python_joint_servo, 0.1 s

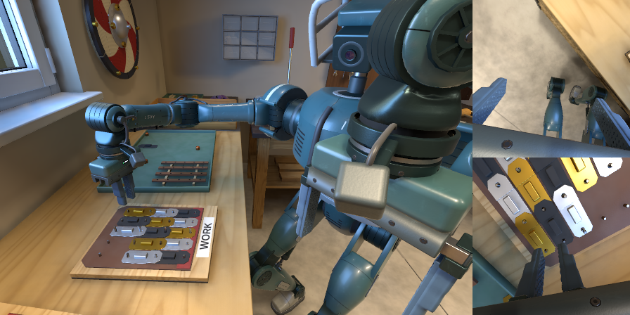R joints 86 36 -72 74 -97 104 -88, 559 -240 89, 0 0 -100, 83 56 0, 19. L joints 143 47 -120 99 -55 97 -135, 415 243 250, 0 0 -100, 0 -100 0, 110. Torso joints 243. Base. Camera 613 307 455, -52 -72 -46, -82 58 2
right.servo_j([1.508, 0.631, -1.264, 1.285, -1.695, 1.813, -1.540])
right.gripper.move(0.019)
left.servo_j([2.495, 0.812, -2.089, 1.729, -0.954, 1.686, -2.352])
left.gripper.move(0.110)
torso.move(0.243)
base.move(0.000, 0.000, 0.000)

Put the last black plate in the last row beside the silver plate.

right.servo_j([1.499, 0.713, -1.250, 1.335, -1.682, 1.830, -1.396])
